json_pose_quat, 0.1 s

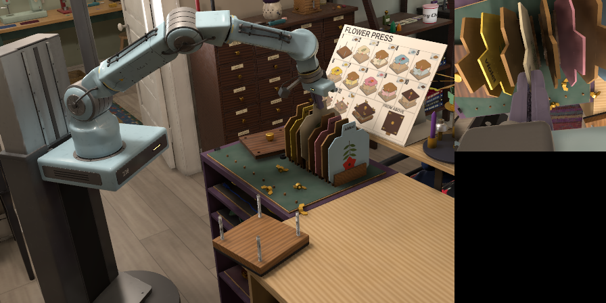R 709 237 216, 16 21 -97, 82 -58 1, 2. Base. Camera 1143 -1207 788, -42 80 -42, 90 42 -10
{"arm": {"position": [0.709, 0.237, 0.216], "rotation": [0.057, -0.880, -0.456, -0.119], "gripper": 0.002}, "base": [0.000, 0.000, 0.000]}

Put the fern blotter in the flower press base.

{"arm": {"position": [0.690, 0.211, 0.241], "rotation": [0.057, -0.880, -0.456, -0.118], "gripper": 0.000}}
